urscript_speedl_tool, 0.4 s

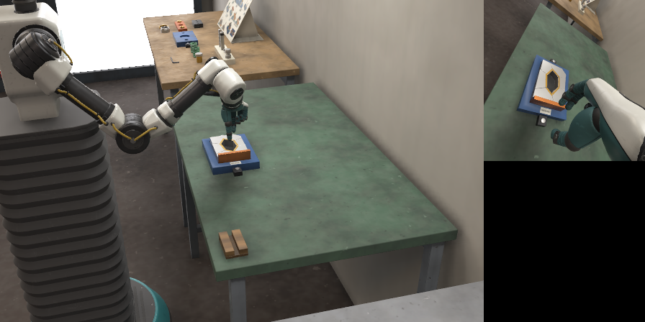R -61 750 1562, 0 100 0, 6 0 100, 42, tips 15 18 124, 24 75 125, 7 75 125, -10 40 66, -22 39 60. Base. Camera 918, -2 48 88, 100 3 0

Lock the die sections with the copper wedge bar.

halt
